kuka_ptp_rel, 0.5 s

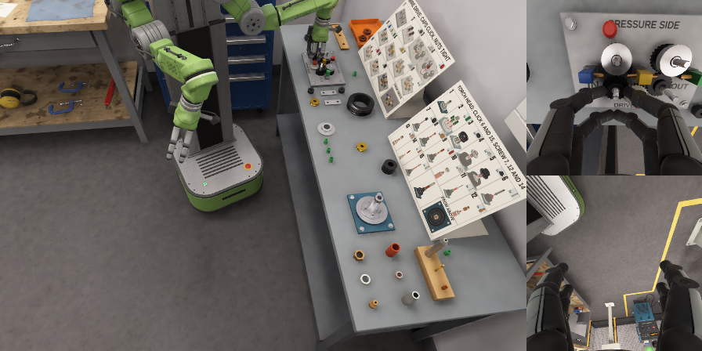R joints -10 -35 91 53 83 165 133, 411 -224 965, -11 -36 -93, 89 -45 6, 126, tips 18 -74 147, 18 74 147, -18 74 147, -18 -74 147. L joints 82 -46 71 77 48 -133 127, 116 466 851, -2 -6 -100, 94 -35 0, 23, tips 19 19 146, 18 -19 146, -18 -6 141, -18 6 141. Torso joints 745. Base. Camera 1103 -309 1761, -48 27 -83, 45 89 2

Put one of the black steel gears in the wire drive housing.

L: PTP_REL {A1 0.01, A2 1.12, A3 -2.21, A4 -0.40, A5 -1.72, A6 2.59, A7 -1.71}
L: GRIP(7.7)
